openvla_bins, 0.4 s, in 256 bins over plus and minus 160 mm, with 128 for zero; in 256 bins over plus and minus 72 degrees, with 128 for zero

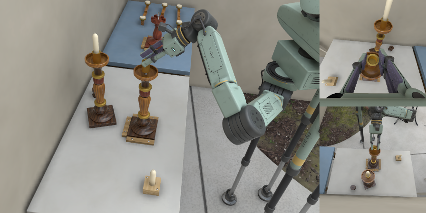R -47 -172 1102, -79 41 46, 5 -70 71, 31. Camera 978, 7 -74 -66

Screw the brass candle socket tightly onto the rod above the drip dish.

128 133 133 128 128 128 45
